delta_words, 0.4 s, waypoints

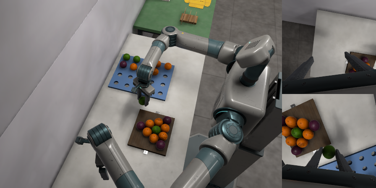R 37 1164 788, 0 100 0, -68 -1 73, 52. L -127 1006 357, 0 100 0, -2 0 100, 128. Camera 2079, 2 81 58, 100 -2 0

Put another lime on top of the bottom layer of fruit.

R right 44 up 10 near 138 tipaway 0 close 2 L right 0
